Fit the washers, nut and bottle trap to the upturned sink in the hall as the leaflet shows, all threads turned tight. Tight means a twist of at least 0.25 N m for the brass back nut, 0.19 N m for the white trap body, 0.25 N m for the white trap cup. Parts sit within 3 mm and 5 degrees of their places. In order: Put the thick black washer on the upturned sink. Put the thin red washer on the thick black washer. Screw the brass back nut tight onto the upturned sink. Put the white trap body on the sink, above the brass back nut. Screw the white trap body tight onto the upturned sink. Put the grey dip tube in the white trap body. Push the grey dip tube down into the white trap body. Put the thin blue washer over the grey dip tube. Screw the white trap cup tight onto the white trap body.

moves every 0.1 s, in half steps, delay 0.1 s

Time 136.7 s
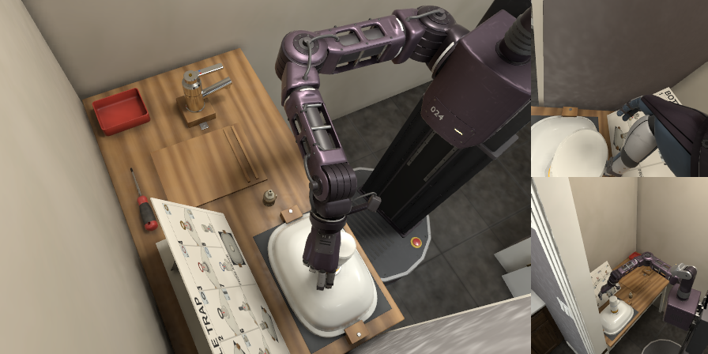C564 R547696294513599498482501402070t505497603i520579605m505579605r492534555l482533550e530649383

R530494527486500514500t507497500
R536494518489502517500t506500501
R533496509493502517500t504504501
R527498502499502514500t503505501
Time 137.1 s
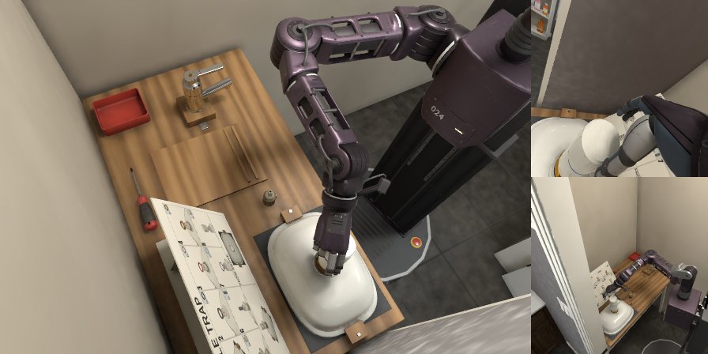C564 R552695299504599487482488402077t512490603i520579605m505579605r492534555l482533550e528649390

R518500498t501506501
Rt502506501
Rt502507501
hold
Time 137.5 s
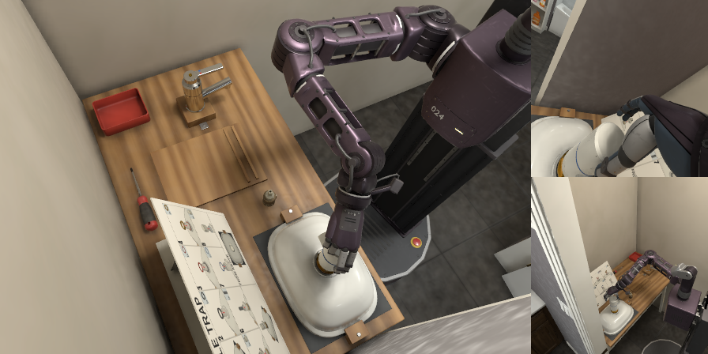C564 R555695300497599487482486403074t512493604i520579605m505579605r492534555l482533550e528648388

Rt502507501
R509500495501500503500t502508501
R518500492503500508500
R526502482507500514500t502508502
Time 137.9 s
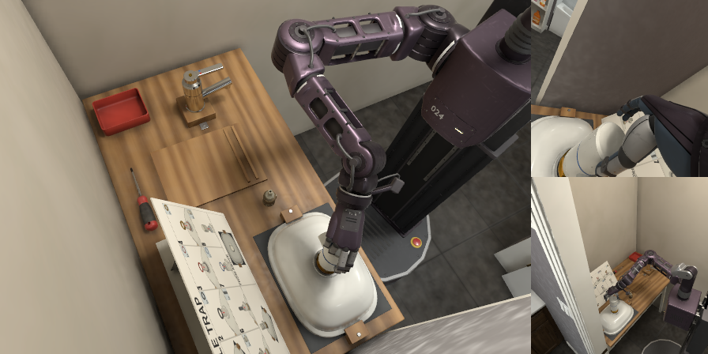C564 R555695300496599487483486402072t513494604i520579605m505579605r492534555l482533550e528648388

R530504473511502515500t502508502
R525506465516502513500t501509502
R514506458520502508500t500510502
R502508458522502504500t498510501
